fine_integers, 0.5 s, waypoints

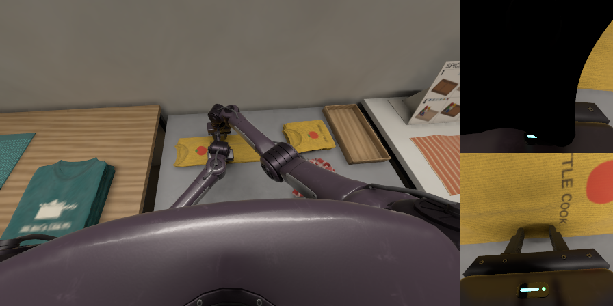R 596 2 774, 9 0 -100, 1 100 0, 49. L 458 2 774, 26 -1 -97, -1 -100 0, 49. Base. Head -6 62. Camera 120 -6 1483, 47 -5 -88, -10 -100 0
59579,166,77369,170,30560,-9,4895,45798,217,77441,31100,-112,4093,4872,0,0,0,-978,10796

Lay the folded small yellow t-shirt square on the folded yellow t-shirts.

59606,124,76994,176,30565,-10,4895,45918,236,77034,31100,-112,4095,4872,13,6,1,-974,10796
